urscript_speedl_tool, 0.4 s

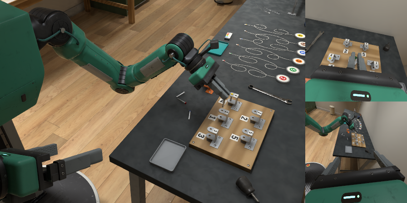R -136 389 316, 61 43 67, 79 -42 -45, 110. L 233 598 726, 71 59 -39, -49 0 -87, 8. Camera 732, 0 65 76, 100 0 0

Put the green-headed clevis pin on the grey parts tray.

speedl(in_tool([0.000, 0.000, 0.000, 0.00, 0.00, 0.00]), a=5) # right
rq_move(0) # right
speedl(in_tool([-0.006, 0.034, -0.021, -0.06, -0.04, 0.03]), a=5) # left
rq_move(236) # left
